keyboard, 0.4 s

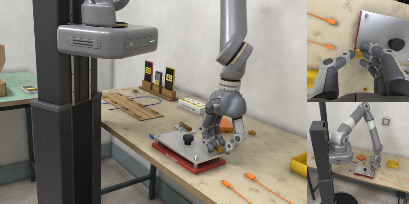R 227 393 867, 0 100 1, -68 -1 73, 22, tips 0 -21 175, 30 16 177, 0 24 179, -30 17 176. Base. Camera 458, 2 30 96, 100 -5 0

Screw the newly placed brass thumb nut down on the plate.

> e10 x15
